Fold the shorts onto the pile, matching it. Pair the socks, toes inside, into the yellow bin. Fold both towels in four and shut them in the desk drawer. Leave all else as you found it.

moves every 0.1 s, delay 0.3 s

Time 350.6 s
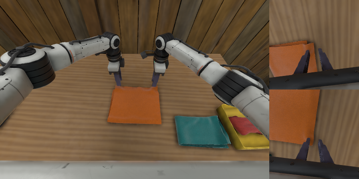C555 R533639357496600496505505600030e574567296 L481639359504600496505504600033e440553300 E500555

R500503500 L500504500
R500506500 L500506500
R501508500500499500500 L500507500
R501508500e499499502 L500508500
R500508500 L500508500
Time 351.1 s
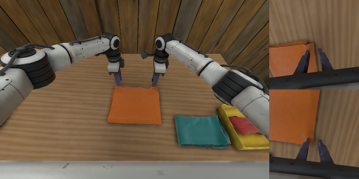C555 R533640357496600496505505600030e574567296 L481640359504600495505504600033e440553300 E500555

R500508500500500500500 L500508499
R500509499 L500508499
R500508500 L500509500
R500508500 L500508501
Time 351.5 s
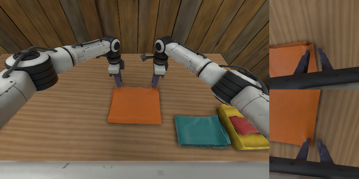C555 R533643357496600496504505600030e573567296 L481643359504600496505504600033e441555300 E500555

R500507500 L500506500
R500505500 L500505500
L500503500
hold
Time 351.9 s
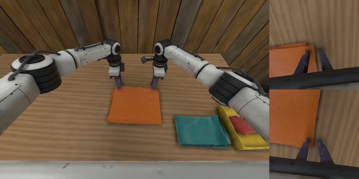C555 R533647357496600495504505600030e572568295 L481647358504600495505504600033e443557299 E500555

hold
R500502500 L500502500
R500503500 L500503500
R500504500
R499505500 L500503500
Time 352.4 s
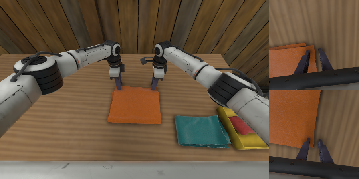C555 R533648357496600495504505600030e571569295 L481648358504600495505504600033e443558299 E500555

L500504500
hold
hold
R500504500500501501500
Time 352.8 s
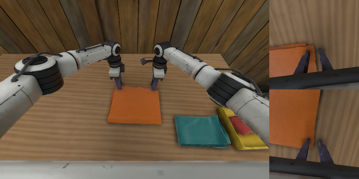C555 R533649357496600495504505600031e570569295 L481648359504600495505504600033e444558299 E500555

R500504499500501501496 L500504500500500500493
R499504498499500500500 L500503498499500500500
R499504497499500500492 L500503497499500500492
R499504496499500500500 L500504497499500500493
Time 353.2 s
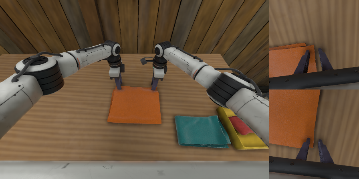C555 R533649357496600495505505600030e570569295 L481648359504600495505505600033e444558299 E500555

R500503495498500500500 L500503497499500500492
R500504496498500500492 L500503496498500500494
R500503496498500500500 L499503496498499500493
R500503497498500500495 L500504497498500500500
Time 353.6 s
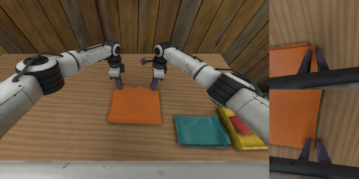C555 R533649356496600494505507600022e570569295 L481648357504600493505506600017e444558299 E500555

R500504497 L500503498498500500496
R500504498499500500496 L500503498
L500504498500500500497
R500504498499500500497
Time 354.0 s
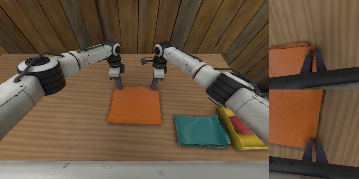C555 R533649355496599491505509599011e570569295 L481649356504600491505509599006e445559299 E500555

hold
hold
hold
R500505499500500500497 L499504499
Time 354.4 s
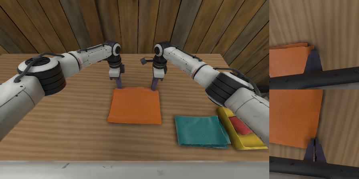C555 R533649355496599490505510599005e569569296 L481649356504600491504509599000e445559299 E500555

hold
R500505498
hold
R500504499
hold
R500505498
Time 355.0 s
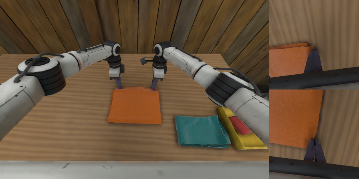C555 R533648355496600491505509599004e569569296 L481649356504600491505509600000e445559299 E500555

L499505499
hold
L499504499
hold
hold
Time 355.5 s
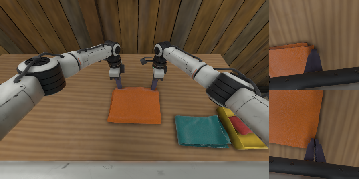C555 R533648355496600491505509599004e570569296 L481649356504600491505509600000e445559299 E500555

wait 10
R500506498
hold
R500505498 L499505499
hold
hold
L499504499
hold
hold
R500504499
hold
hold
hold
hold
L499505499
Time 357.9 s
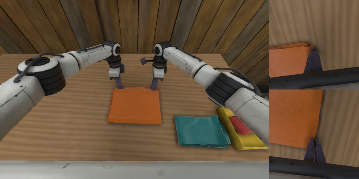C555 R533648355496599491505509599004e569569296 L481649356504600491505509600000e445559299 E500555

hold
L499504499
hold
hold
hold
hold
L499505499
hold
L499504499
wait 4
L499499499499500500507
L499494498500500501516
L500494495502500501500
L501496491503500501528
L500499489503500501500
L501500489503500501500
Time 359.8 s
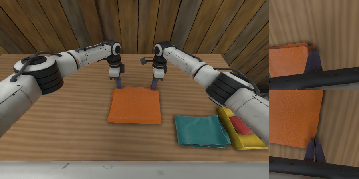C555 R533648355496599491505510599004e569569295 L481647355503600491505508600004e443558299 E500555

L500502493
L500504497
L500507499
L500508500
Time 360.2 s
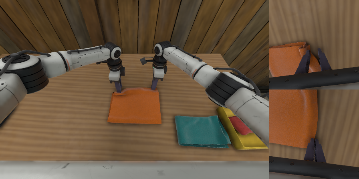C555 R533648355496599491505510599004e569569295 L481646351502600496504504600028e434557299 E500555

L500506500
hold
hold
hold
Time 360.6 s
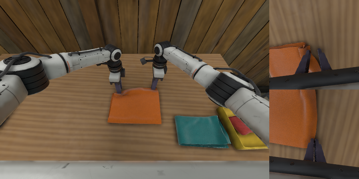C555 R533648355496599491505509599004e569569296 L481648350502600496504504600028e434558299 E500555

L501505501501501500500
L501505501502501499500
hold
L500504500
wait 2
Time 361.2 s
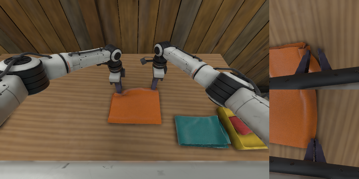C555 R533648355496599491505509599004e569569296 L481648351502600497505503600028e433558299 E500555

hold
L500504500500500500493
hold
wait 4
L500503500500500500494
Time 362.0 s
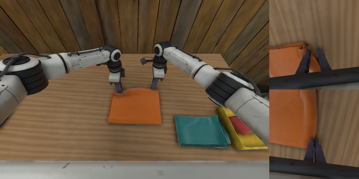C555 R533648355496599491505509599004e569569296 L481648351502600497505503600021e433558298 E500555

hold
hold
L500504500
L500504500500500500494
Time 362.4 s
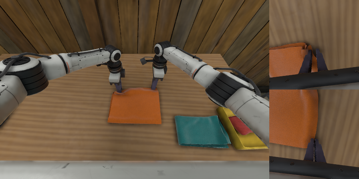C555 R533648355496599491505509599004e569569296 L481649351502600497505503600015e433558298 E500555

hold
L500504501500500500497
hold
L500504501500500500497
hold
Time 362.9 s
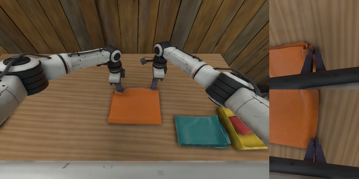C555 R533648355496600491505509599004e569569296 L481649351502600497505503600009e433558298 E500555

hold
L500503501
hold
hold
L500504500
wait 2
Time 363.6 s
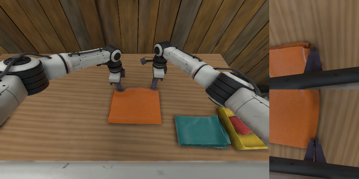C555 R533648355496599491505509599004e569569296 L481649351502600497505503600000e434558299 E500555

hold
L500498500
L500492501
L500487501
L500485501500499500517
L500487503
L500489506500500500534
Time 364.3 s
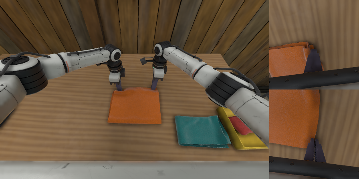C555 R533648355496599491505510599004e569569295 L481647350502600497506503600000e433557298 E500555

L500489507
L501490506
L500494504
hold
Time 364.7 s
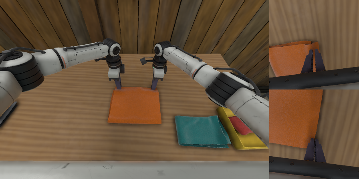C555 R533648355496599491505510599004e569569295 L481641352502600497505502600019e432554299 E500555

hold
hold
hold
hold
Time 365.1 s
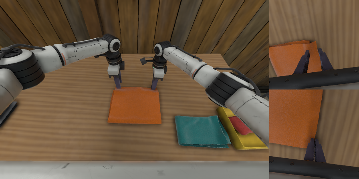C555 R533648355496599491505510599004e569569295 L481638353502600497505502600034e433553299 E500555

L500502501
hold
hold
L500500500
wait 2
L500502501
L500504501
L501507502
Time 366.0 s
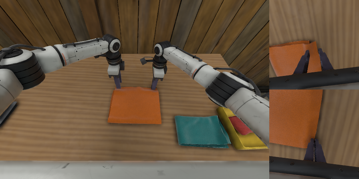C555 R533648355496599491505510599004e569569295 L481639354502600497505503600034e433553299 E500555

L501509502
L501509502
L500509502
L500509502501500500500
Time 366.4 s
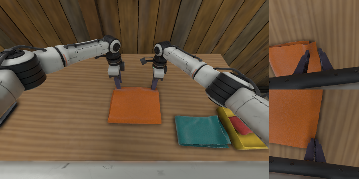C555 R533648355496599491505510599004e569569295 L481640354502600497505503600034e434554299 E500555

L500509501
L500509500
L500510501
L501508501
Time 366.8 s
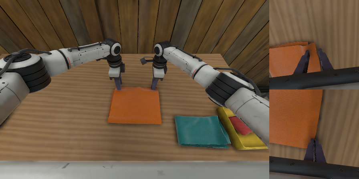C555 R533648355496599491505510599004e569569295 L481644355502600498505502600034e435556299 E500555

L501505500
L500503500
hold
hold
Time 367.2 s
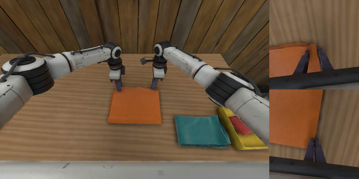C555 R533648355496599491505510599004e569569295 L481648355502600498505502600034e437558299 E500555

L500503500500500501500
L500504501
L500505501
L500504500
hold
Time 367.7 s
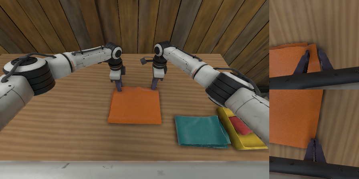C555 R533648355496599491505509599004e569569296 L481648355501600498505502600034e437558299 E500555

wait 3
L500503500500499500493
L500503498
L500504497500500500492
L500504496
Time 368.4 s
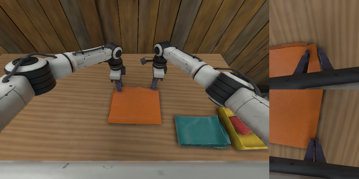C555 R533648355496599491505509599004e569569296 L481648355501600498505502600034e438559299 E500555

L500504495
L499503496499500500492
L499504495
L499504496499500500492
